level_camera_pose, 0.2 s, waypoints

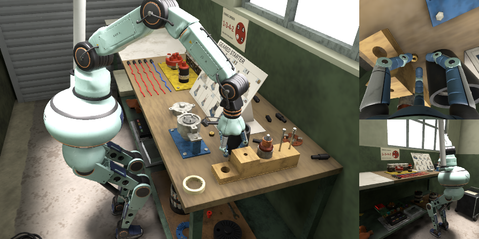R 182 685 844, 3 100 -2, 58 0 82, 33, tips 0 -24 147, 21 12 147, -21 12 147. Base. Camera 1509, 0 55 84, 100 0 0
R545671461503600498558500582033t500500500i500500500m500500500 B500500500

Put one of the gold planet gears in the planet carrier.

R546671461504600497558500582033t500500501i499500500m501500500
